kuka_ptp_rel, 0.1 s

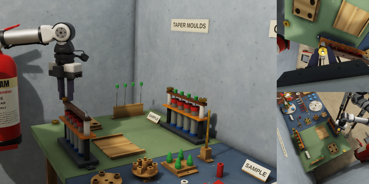R joints -64 96 76 127 77 97 116, 614 2 970, 1 -1 -100, 0 -100 1, 27. Torso joints 615. Base. Camera -181 -710 1237, 86 46 -23, 48 -88 3

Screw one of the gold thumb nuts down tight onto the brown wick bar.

GRIP(41.9)
